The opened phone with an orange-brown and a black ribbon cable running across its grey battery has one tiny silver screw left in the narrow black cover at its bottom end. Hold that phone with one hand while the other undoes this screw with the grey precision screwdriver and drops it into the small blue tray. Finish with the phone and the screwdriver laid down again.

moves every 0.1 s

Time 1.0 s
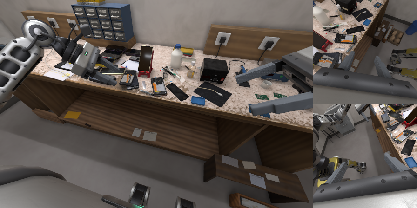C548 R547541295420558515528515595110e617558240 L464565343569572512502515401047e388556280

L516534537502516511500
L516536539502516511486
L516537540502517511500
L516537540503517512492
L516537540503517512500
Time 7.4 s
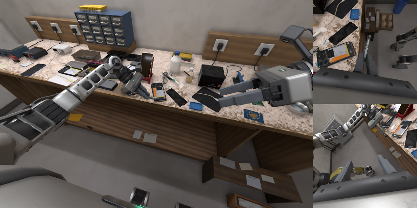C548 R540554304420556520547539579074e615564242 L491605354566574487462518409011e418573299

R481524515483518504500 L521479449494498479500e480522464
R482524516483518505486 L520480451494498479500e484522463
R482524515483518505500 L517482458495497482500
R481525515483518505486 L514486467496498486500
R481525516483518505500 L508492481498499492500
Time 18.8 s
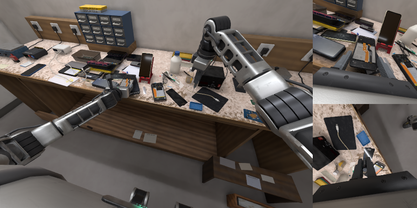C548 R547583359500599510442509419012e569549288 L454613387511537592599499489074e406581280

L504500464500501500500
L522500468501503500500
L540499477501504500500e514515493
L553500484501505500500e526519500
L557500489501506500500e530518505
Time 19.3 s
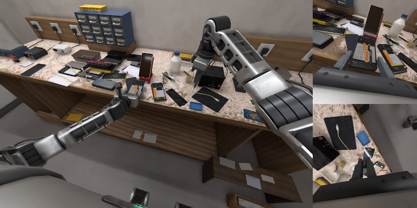C548 R547583359500599510442509419012e569549288 L472613373517537592598500482074e408586273

L558500490501506500500
L558500490501506500500
L558499490501506499500
L557499490501506499500
L557500489501506500500
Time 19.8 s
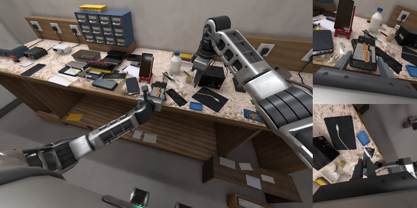C548 R547583359501599511442509419012e569549288 L504613368527535590596500472074e427594278

L557500489501505500500
L557500490501505499500
L556500491500506499500
L552501493500506500500
L548501496501505500500e539498503
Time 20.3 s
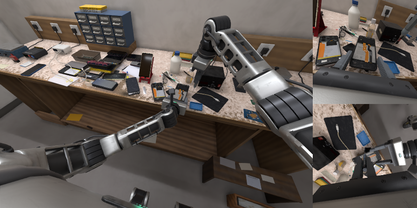C548 R547583359501599511442509419012e569548288 L534613363535534587593500462074e449595281

L543503499501504500500
L539504502501503500500
L536505505500503499500
R500502500 L532506505
R500509501 L522508504500502500500
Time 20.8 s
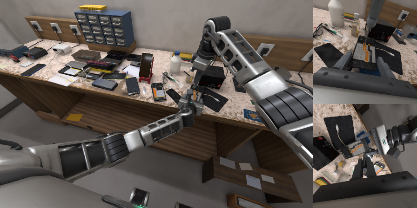C548 R547584360500599511442509419012e569549288 L554616365540534585591500458074e467591283

R500518502 L512510502
R499522503 L504510501
R499522503 L501507500
R499521502499500500500
R500519502 L500501500
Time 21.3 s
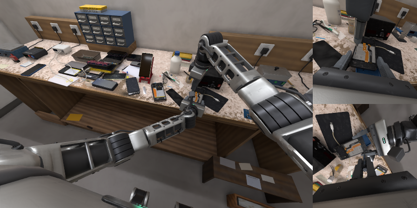C548 R547596361500600509442508419012e567552287 L556620365541534585590500457074e471589284

R500516502 L499501500
R500512501
R500506501
hold
R500500500
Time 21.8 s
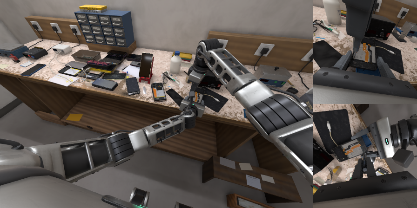C548 R547600362500600510442508419012e566553287 L556620365541534585590500457074e471589284

hold
hold
hold
R500502502
R500504503
hold
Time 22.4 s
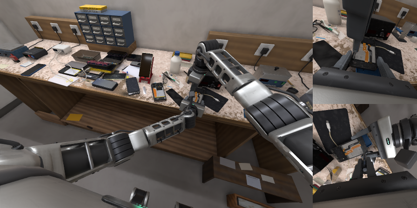C548 R547601362500600509442508419012e565553287 L556620365541534585590500457074e471589284

hold
R499500500
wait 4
R499501500
hold
hold
R500500500
hold
hold
R500501500
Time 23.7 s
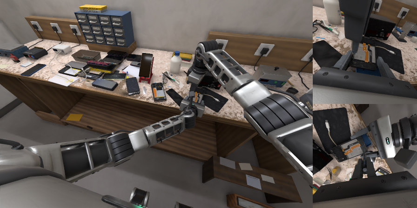C548 R546601362500600510442508419012e565553287 L556620365541534585590500457074e471589284

R500502500
R500503500
R500503500
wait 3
R500500500
R500499500
R500498501
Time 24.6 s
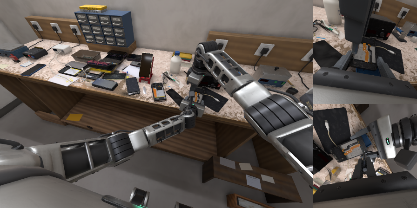C548 R546602362500600509442508419012e565553287 L556620365541534585590500457074e471589284

hold
R500500501
R500502500
R500502500
R500502500
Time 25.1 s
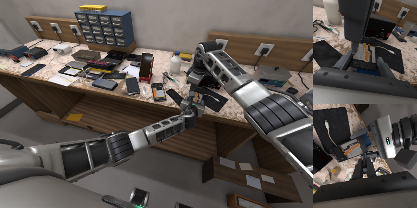C548 R546602362500600510442508419012e565553287 L556620365541534585590500457074e471589284

hold
R501512497498500501500 L501502501500500500460
R501500501 L501499501500500500460
L500499499500500500460
L500499500500500500472
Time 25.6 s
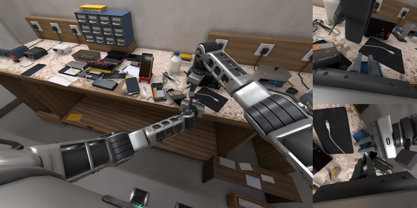C548 R546602362500600510442508419012e565553287 L556620365541534585590500457019e471589284

hold
L500500500
hold
hold
hold
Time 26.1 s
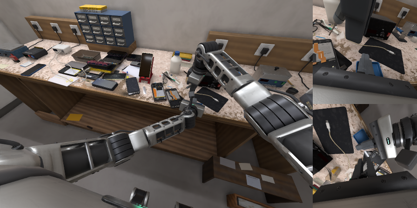C548 R546602362500600510442508419012e565553287 L556620365540534585590500457000e471589284

L495497492500500500510
L490494484500500500512
L485492477
R500500500500498500500 L483490473500500500503
R501500500500489499500 L481488471501500500500
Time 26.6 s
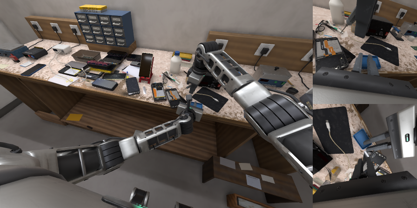C548 R546602362500600510443508418012e565553287 L550617356541534585590500457015e462595279

R502499499500478498500 L482485473502500499500
R502499499499467496500 L486477479505500498500
R503499499499459495500 L491470486508500496506
R503498499499457496500 L496466494511500495500
R504498499499456496500 L500465500512500495505
